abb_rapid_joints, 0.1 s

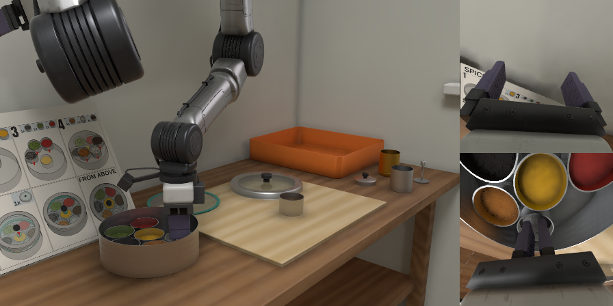R joints 7 18 -107 89 2 -69 -118, 0 -38 56, 0 0 -100, 69 -73 0, 11. L joints -32 4 -44 137 -73 -55 -122, 281 80 441, 95 14 -27, 18 -98 12, 94. Torso joints 738. Base. Camera -601 572 429, 60 -76 -25, -79 -62 0
T_ROB_R: MoveAbsJ [7.2,18.1,-106.7,88.8,2.0,-69.2,-118.2], vmax, fine, tool0;
T_ROB_R: g_MoveTo 10.8;
T_ROB_L: MoveAbsJ [-32.3,4.0,-44.1,137.4,-73.0,-54.6,-121.6], vmax, fine, tool0;
T_ROB_L: g_MoveTo 94.0;
Set_torso [738.2];
Set_base [0.0,0.0,0.0];

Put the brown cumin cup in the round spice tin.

T_ROB_R: MoveAbsJ [7.6,19.6,-106.8,94.0,2.0,-73.0,-118.1], vmax, fine, tool0;
T_ROB_R: g_MoveTo 0.3;
